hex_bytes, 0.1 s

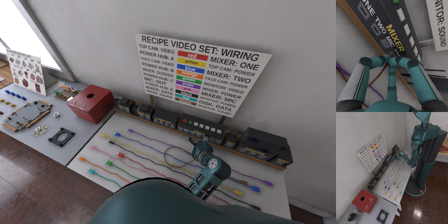R 202 637 330, 34 52 78, 90 -43 -10, 0, tips 0 -13 152, 0 0 146, -11 6 152. Base. Head -18 50. Camera 715, 0 76 65, 100 0 0

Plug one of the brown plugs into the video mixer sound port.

80680480C800800800FFF800800800800800800800800800800800800800800
